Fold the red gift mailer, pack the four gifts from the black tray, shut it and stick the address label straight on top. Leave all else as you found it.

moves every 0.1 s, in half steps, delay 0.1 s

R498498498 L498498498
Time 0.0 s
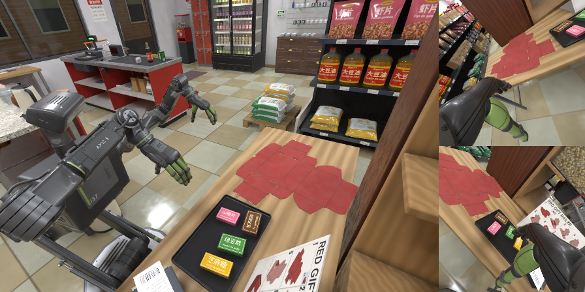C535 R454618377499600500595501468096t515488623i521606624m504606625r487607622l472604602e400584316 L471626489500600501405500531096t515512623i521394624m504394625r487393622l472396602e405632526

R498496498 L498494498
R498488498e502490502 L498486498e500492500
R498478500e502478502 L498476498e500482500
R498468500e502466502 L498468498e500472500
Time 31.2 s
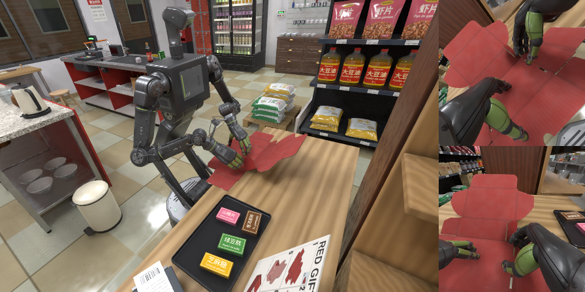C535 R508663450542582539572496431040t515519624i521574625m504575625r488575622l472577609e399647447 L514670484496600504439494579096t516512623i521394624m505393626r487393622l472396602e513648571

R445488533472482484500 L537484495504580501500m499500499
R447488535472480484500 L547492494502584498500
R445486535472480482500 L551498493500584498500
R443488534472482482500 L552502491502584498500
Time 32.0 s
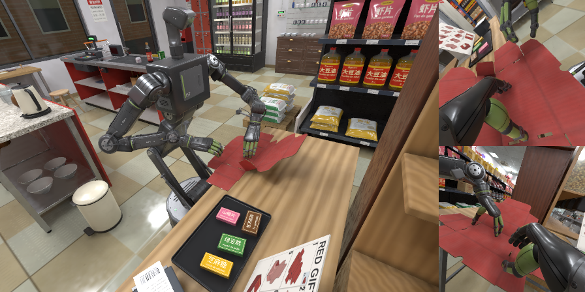C535 R484659464555582518581453466040t515519624i521574625m504575625r488575622l472577609e364630454 L531670481504600507544492589096t516512623i521394624m504395625r487393622l472396602e539628571

R463524547472482484500 L497520506m500498501
R474536545472482484500
R487544539474482484500
R513552526482486487500 Lm502497502
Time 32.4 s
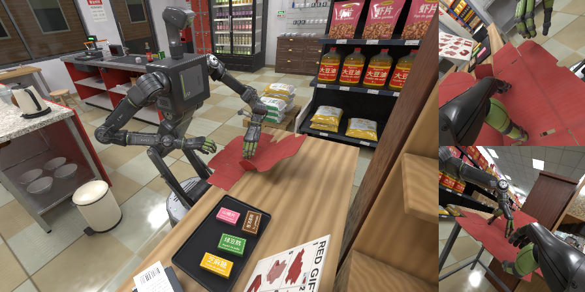C535 R476665474564577509577437489040t515519624i521574625m504575625r488575622l472577609e355624467 L531670481504600504549495587096t516512623i521394624m503395624r487393622l472396602e539628571

R540552514489490492500
R560524502
R565490497 Lm502496501
R545460494501508506500 Lm502496501
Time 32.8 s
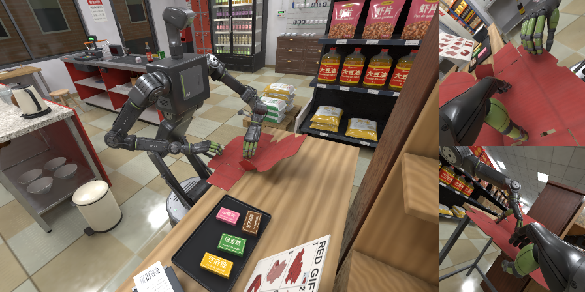C535 R486672477567574507574433498040t515519624i521574625m504575625r488575622l472577609e363633469 L532670480504600503548495587096t516512623i521394624m503395625r487393622l472396602e539628571

R521440491500514512500
R520434487502518512500t499503500 Lm501495501
R531438478502520514500t499506500e539528483
R542450472503520519500t499508500 Lm502494501
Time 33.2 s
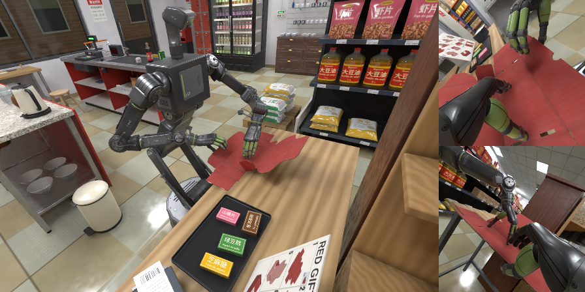C535 R492661475561579501579440489046t515513625i521574625m504575625r488575622l472577609e368637466 L532670480504600503548496587096t516512623i521394624m504395625r487393622l472396602e539628572

R549464464505522523500t499510499
R552476461508524527500t499511499
R554488461510524528500t499512499 Lm502494500
R556502461510524528500t500513499
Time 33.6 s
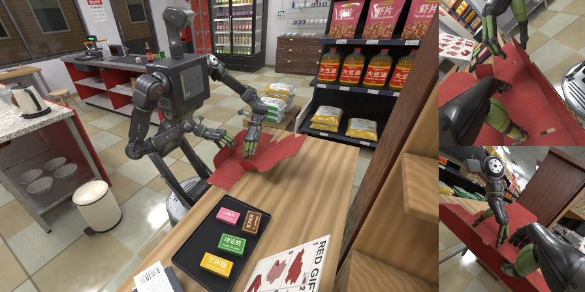C535 R502655467545589495586456473045t515514625i521574625m504575625r488575622l472577609e386647463 L532670480504600503548496587096t516512623i521394624m504394626r487393622l472396602e539628572

R554514461511522526500
R543518468507516519500t501512498 Lm502495500
R530518476505510511500t502511498
R516512484503506505500
